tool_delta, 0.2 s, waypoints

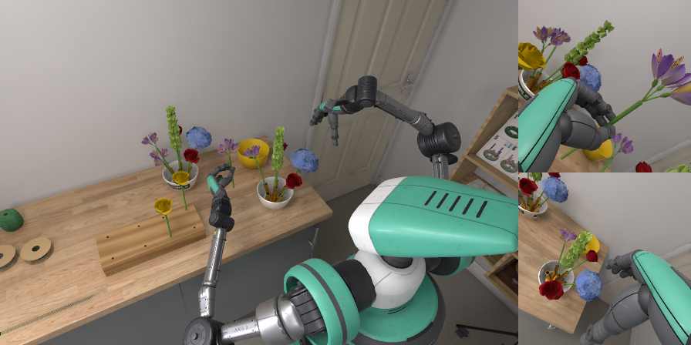R 240 604 834, 0 100 0, -47 0 88, 96, tips 15 -12 123, 21 106 124, 4 106 125, -13 107 122, -28 104 102. L -66 786 839, 52 -3 86, 86 2 -51, 2, tips 15 -37 124, 24 -54 125, 6 -55 125, -10 -42 57, -22 -42 52. Base. Camera 1091, 3 69 72, 100 -5 0

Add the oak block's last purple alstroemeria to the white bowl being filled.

R500499499500500500500 L449554565500501499498t501491497i499505498m501503499r501501501l500500500 B500500500
